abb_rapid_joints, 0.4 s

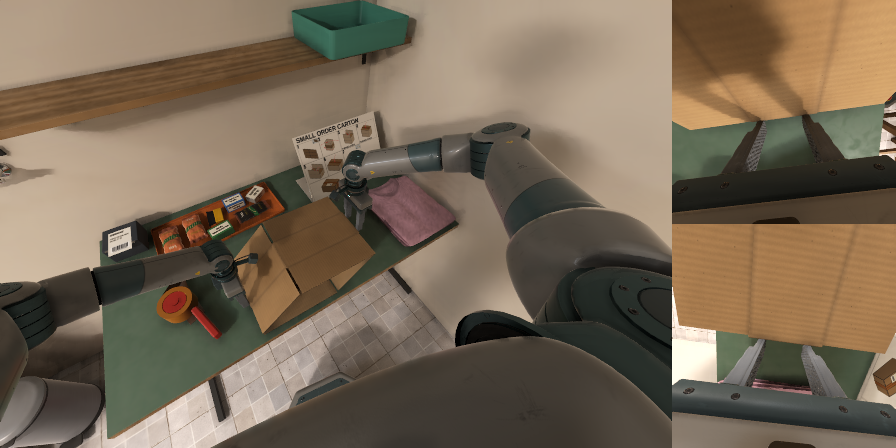R joints 73 42 -102 87 -104 67 -51, 627 -302 935, 1 -3 -100, 98 18 1, 60. L joints 63 27 -107 88 -116 64 -9, 547 150 827, 0 3 -100, -98 -18 -1, 60. Torso joints 928. Base. Head -22 52. Camera 125 -29 1646, 57 -23 -79, -37 -93 0
T_ROB_R: MoveAbsJ [73.2,41.8,-102.3,86.6,-104.1,67.0,-50.7], vmax, fine, tool0;
T_ROB_R: g_MoveTo 59.7;
T_ROB_L: MoveAbsJ [63.3,27.1,-106.6,87.7,-116.4,63.9,-8.6], vmax, fine, tool0;
T_ROB_L: g_MoveTo 59.6;
Set_torso [927.7];
Set_base [0.0,0.0,0.0];
Set_head [-22.0,51.9];

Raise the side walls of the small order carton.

T_ROB_R: MoveAbsJ [76.6,39.5,-100.7,93.8,-102.8,71.9,-43.1], vmax, fine, tool0;
T_ROB_L: MoveAbsJ [63.8,28.1,-103.9,90.9,-115.6,60.7,-8.5], vmax, fine, tool0;
T_ROB_L: g_MoveTo 59.5;
Set_base [-0.1,-0.1,0.0];
